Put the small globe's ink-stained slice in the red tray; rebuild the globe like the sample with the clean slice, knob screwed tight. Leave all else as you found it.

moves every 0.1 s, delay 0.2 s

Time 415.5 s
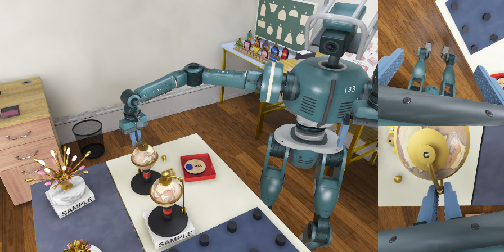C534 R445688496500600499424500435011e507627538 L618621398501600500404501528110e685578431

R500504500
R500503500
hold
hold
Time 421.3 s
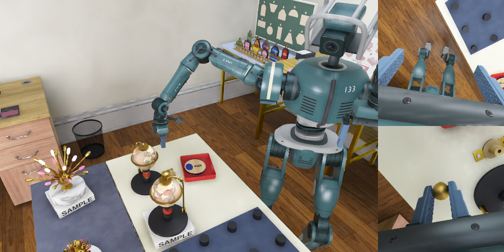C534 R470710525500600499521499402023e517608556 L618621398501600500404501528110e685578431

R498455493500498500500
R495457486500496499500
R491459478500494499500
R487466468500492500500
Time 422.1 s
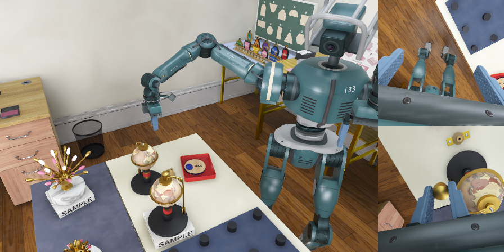C534 R463675508501600500537499407023e519601556 L619621398501600500404501528110e685578431

R483490457500489501500e478543470
R488493468499491501500e484548477
R492495480499495500500
R496496489
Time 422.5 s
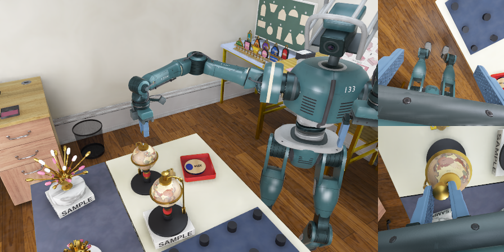C534 R456671488501600500553500415023e509615543 L618621398501600500404501528110e685578431

R499499497500499501500
hold
R500499500
hold
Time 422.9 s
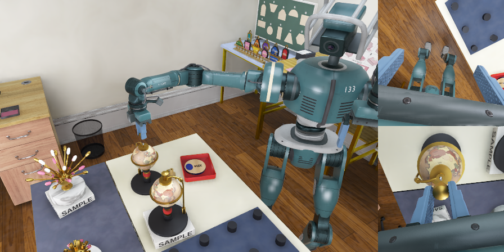C534 R454670485501600500556500417023e506627537 L618621398501600500404501528110e685578431

hold
R500501500
R500502500
R500504500
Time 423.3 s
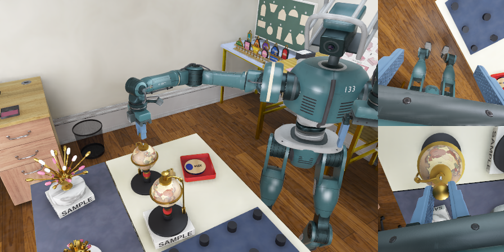C534 R454670485500600500556500417023e506627538 L618621398501600500404501528110e685578431

R500505500
R500505500
R500505500
R500505500
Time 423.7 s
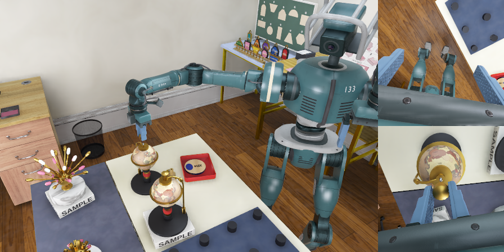C534 R454672485500600500556500417023e506627538 L618621398501600500404501528110e685578431

R500505500
R500505500
R500505500
R500505500
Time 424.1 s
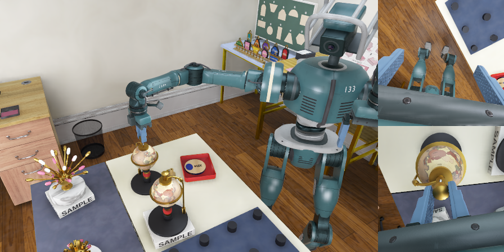C534 R454674485500600500556500417023e506626538 L618621398501600500404501528110e685578431

R500505500
R500505500
R500506501
R500500500
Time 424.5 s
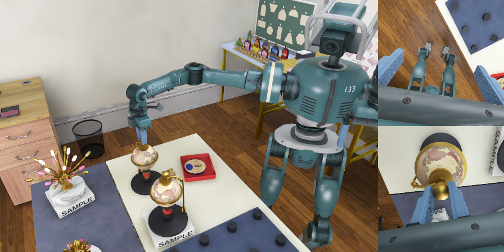C534 R454676484500600499556499417023e507626538 L619621398501600500404501528110e685578431

hold
hold
hold
hold
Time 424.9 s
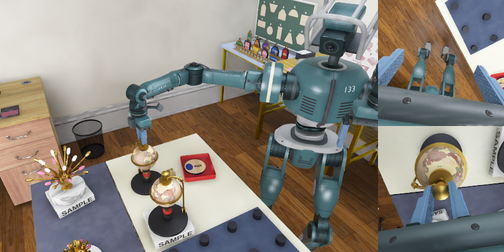C534 R454676485501600500556500417023e507626538 L618621398501600500404501528110e685578431

hold
R500500501
hold
R500502501
R500504501
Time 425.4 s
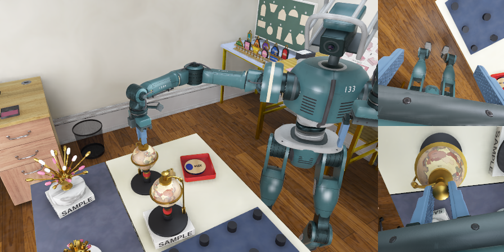C534 R454676485500600500556499417023e507626538 L618621398501600500404501528110e685578431

R500505501
R500504501
R500503501
hold
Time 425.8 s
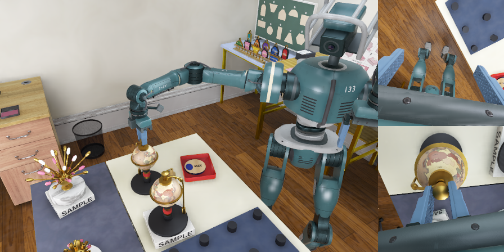C534 R454678485500600499556499417023e507625539 L619621398501600500404501528110e685578431

R500500501
hold
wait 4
R499501501500523500500
R499501501500546500500
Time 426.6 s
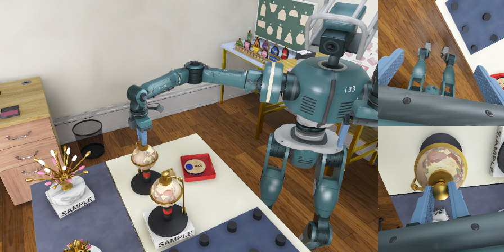C534 R454678485500600499556499417023e507624539 L619621398501600500404501528110e685578431

R499501501501554500500
R499501501501555500500
R499501501500555500500
R499501501500555500500
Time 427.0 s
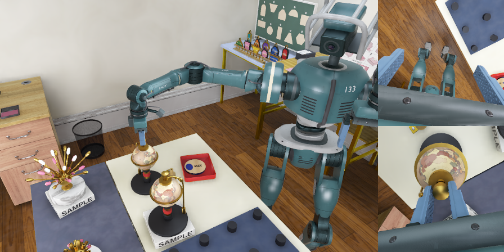C534 R454678485500600499506499400023e507625539 L619621398501600500404501528110e685578431

R500501501501555500500
R499501501501555500500
R499501501501555500500
R500501501501555500500
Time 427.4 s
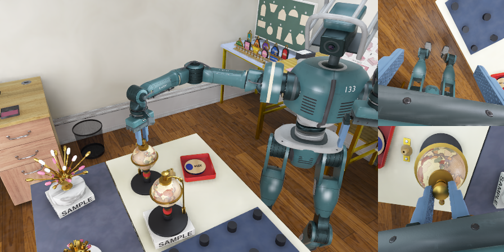C534 R454678485500600499430500428023e507625539 L619621398501600500404501528110e685578431

R500501501501554500500
R500501501500555500500
R500501500500555500500
R499501500501555499500
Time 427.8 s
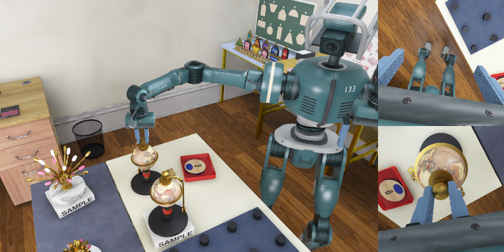C534 R454678485500600499400500493023e507624539 L619621398501600500404501528110e685578431

R499501500500554500500
R500501500500555500500
R499501500500555500500
R499501500500555500500
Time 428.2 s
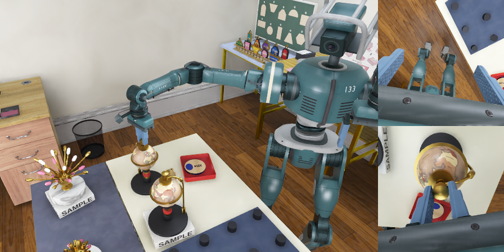C534 R454678485501600500427501568023e507624539 L619621398501600500404501528110e685578431

R499501500500554500500
R499501500500554500500
R499501500500555500500
R499501500501555500500
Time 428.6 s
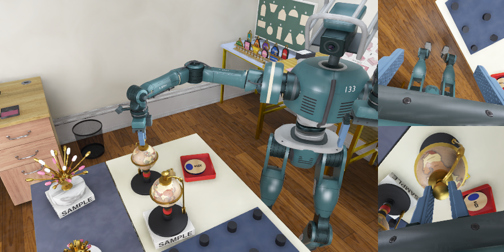C534 R455678485500600499501501600023e507624539 L619621398501600500404501528110e685578431

R499501500501554500500
R499501501500554500500
R499501501500554500500
R499501500501554500500
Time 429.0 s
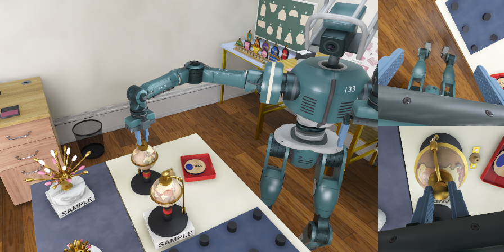C534 R454678485500600499581500558023e507624539 L619620398501600500404501528110e685578431

R499501500500554500500
R499501501500551500500
R499501501500532500500
hold
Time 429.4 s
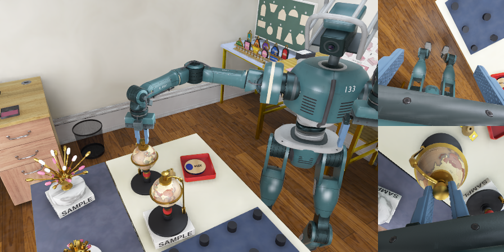C534 R454678485500600499598500480023e507624539 L619620398501600500404501528110e685578431

hold
R499501500500500500500
hold
hold
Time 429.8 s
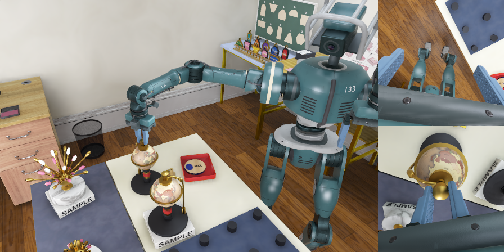C534 R454678485500600499589499454023e507623539 L619621398501600500404501528110e685578431

R499502500500500500510
R499502501500500500507
hold
R500499500
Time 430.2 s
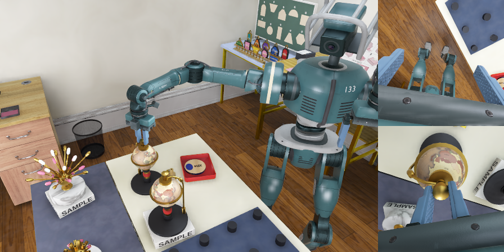C534 R454678485500600499588499453024e507624539 L619621398501600500404501528110e685578431

R501499499500495500500
R501500499500477500500
R500500500500457500500
R500500500500448500500
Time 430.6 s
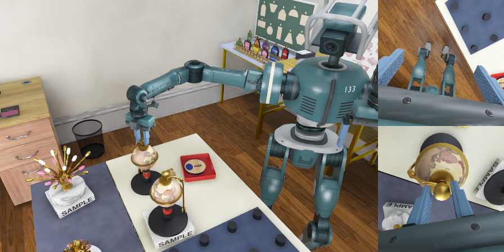C534 R454678485500600499590500455030e507623539 L619621398501600500404501528110e685578431

R500500500500446500500
R500500500500446500500
R500500500500446500500
R500500500500446500500
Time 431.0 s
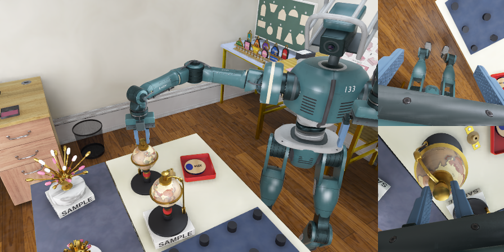C534 R454678485500600499597500526030e507624539 L619621398501600500404501528110e685578431

R500500500500446500500
R500500500500446500500
R500500500500446500500
R500500500500446500500
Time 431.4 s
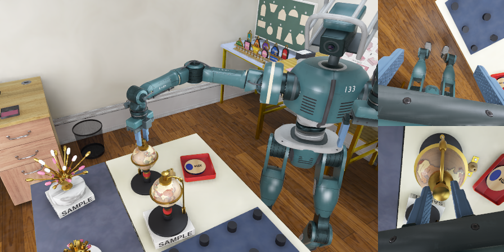C534 R454678485500600499546500589030e507624539 L619621398501600500404501528110e685578431

R500499500500446500500e499504500
R500499500500446500500
R500500500499446499500
R500501500500446499500
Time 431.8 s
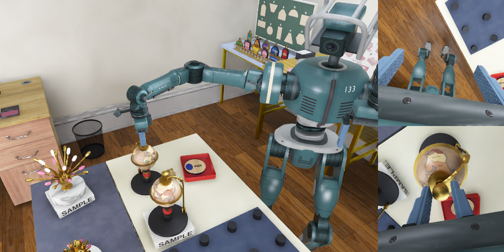C534 R454678485500600500467500594030e507624539 L619621398501600500404501528110e685578431

R500501500500446500500
R500500500500445500500
R500499500500446500500
R500500500499446500500
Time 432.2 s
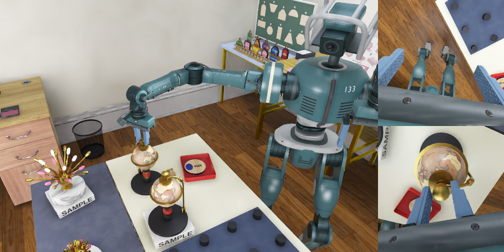C534 R454678485501600500408501540030e507625539 L618621398501600500404501528110e685578431

R500500500499446500500
R500500500500446500500
R500500500500446500500
R500500500500446500500
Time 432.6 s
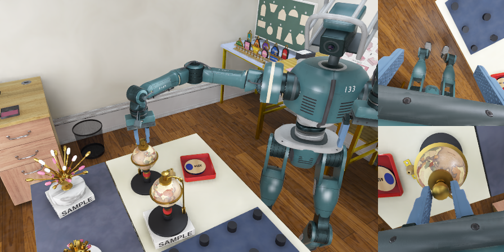C534 R454678485500600499409500459030e507624539 L618621398501600500404501528110e685578431

R500500500500446500500
R500500500500446500500
R500500500500446499500
R500500500500446499500
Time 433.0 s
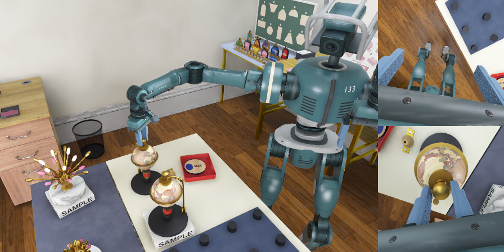C534 R454678485500600500468500405030e507624539 L619621398501600500404501528110e685578431

R500500500500450500500
R500500501500469500500
hold
hold
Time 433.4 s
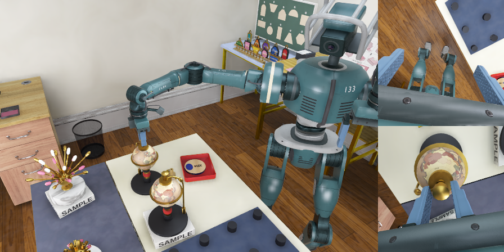C534 R454678485501600500545499411030e507625539 L618621398501600500404501528110e685578431

R500500500500500500494
hold
R500500500500500500494
hold
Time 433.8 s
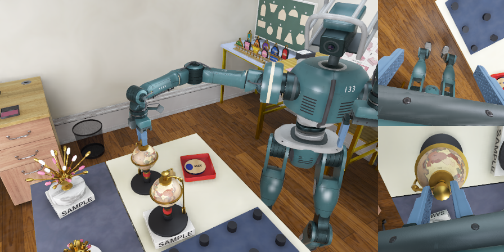C534 R454678485501600500554499416025e507625539 L618621398501600500404501528110e685578431

R499500500500504500494
R499500500500523500500
R499500500500544501500
R499500501500553501500
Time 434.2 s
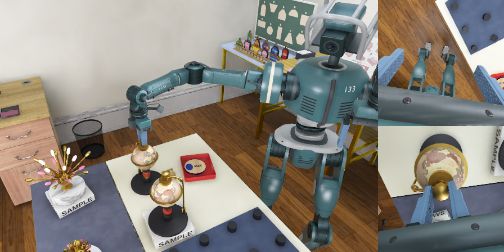C534 R454678485501600500552499415023e507625538 L619621398501600500404501528110e685578431

R499500501500554500500
R499500500501554500500
R499500500501555500500
R500500501501554500500
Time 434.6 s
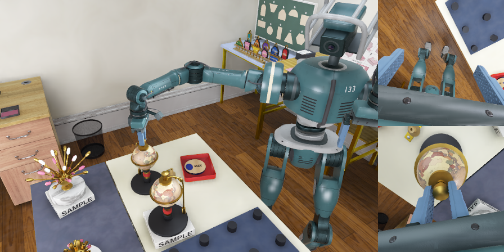C534 R454678485501600499482499402023e507624539 L619621398501600500404501528110e685578431

R500500501501554500500
R500500501501554500500
R500500501501554500500
R500500501501554500500
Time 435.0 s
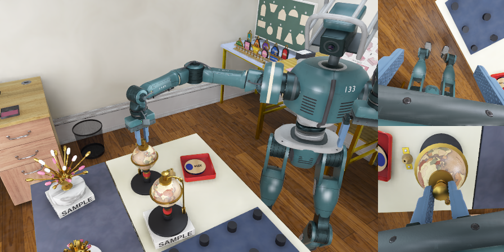C534 R454678485501600499416500446023e507624539 L619621398501600500404501528110e685578431

R499500500501555500500
R499500500501555500500
R500500500500554500500
R500500501500554500500
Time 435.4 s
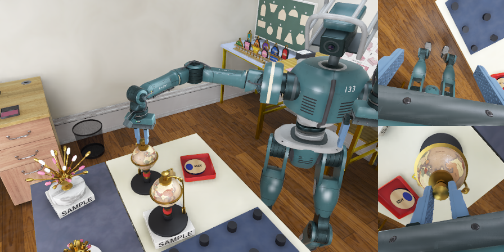C534 R454678485501600500403501525023e507624539 L619621398501600500404501528110e685578431

R499500500500555500500
R499500500500554500500
R499500500500554500500
R499500500501554500500e500504500
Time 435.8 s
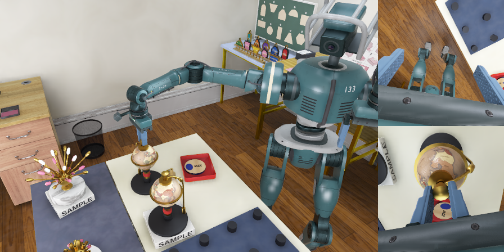C534 R454678485501600499453501588023e507624539 L619621398501600500404501528110e685578431

R499500501501555500500
R500500501501554500500
R500500501501554500500
R499500501501554500500
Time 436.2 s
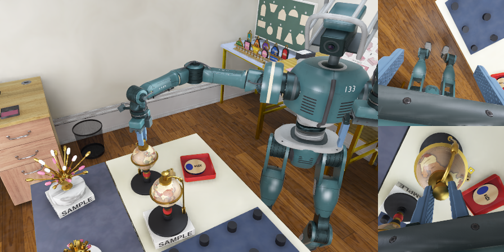C534 R454678485501600499523501597023e507624539 L619620398501600500404501528110e685578431

R499500501501554500500
R500500501501554500500
R500500501501554500500
R500500500501555500500
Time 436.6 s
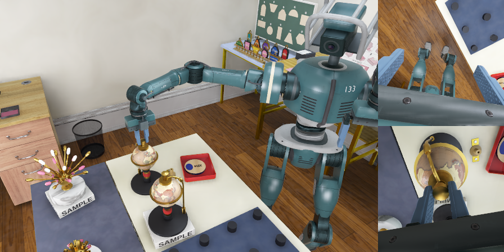C534 R454678485500600499591500541023e507624539 L619621398501600500404501528110e685578431

R499500500500551500500
R499500500500531500500
R499500500500511500500
hold
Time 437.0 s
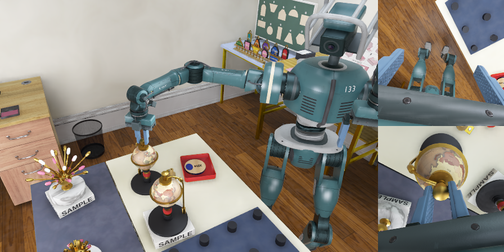C534 R454678485500600500595500470023e507624539 L619621398501600500404501528110e685578431

hold
R499500500500499500510
R499500501500499500507
R500500500
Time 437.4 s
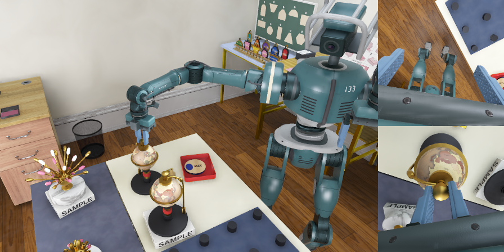C534 R454678485500600500588499453023e507624539 L619621398501600500404501528110e685578431

hold
R501500500500496500500
R500500500500477500500
R500500500500457500500
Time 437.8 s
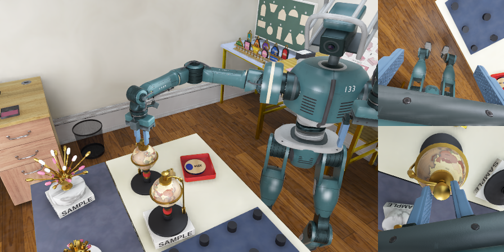C534 R454678485500600500589500454030e507624539 L619621398501600500404501528110e685578431

R500500500500448500500
R500500500500446500500
R500500500500446500500
R500500500500446500500
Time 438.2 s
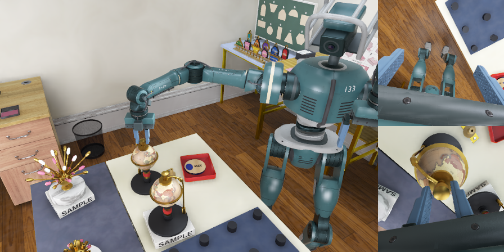C534 R454678485500600499600500506030e507624539 L618621398501600500404501528110e685578431

R500500500500446500500
R500500500500447500500
R500500500500446500500
R500500500500446499500
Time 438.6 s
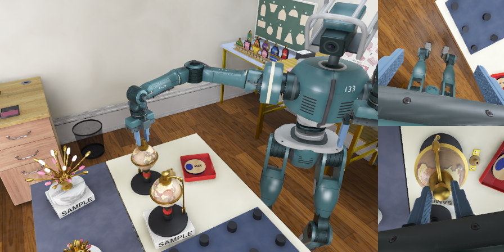C534 R454678485500600499571500571030e507624539 L618621398501600500404501528110e685578431

R500500500500446499500
R500501500499446500500
R500500500499446500500
R500499500500446500500e500504501
